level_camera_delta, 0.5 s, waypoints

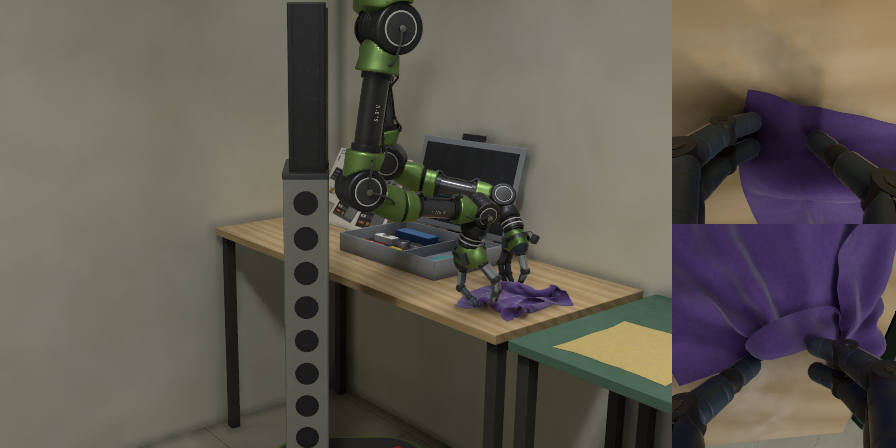R 383 679 2074, 32 93 -17, 81 -36 -47, 36, tips 0 -27 146, 12 26 147, -12 26 147. L 506 695 2287, 1 100 0, 40 0 -92, 35, tips 0 27 146, 12 -26 147, -12 -26 147. Base. Camera 712, 0 23 97, 100 0 0

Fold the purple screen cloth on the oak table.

R462498538517518522501t500500500i500501500m500501501 L499502501500500500502t500500500i500498500m500500500 B500500500
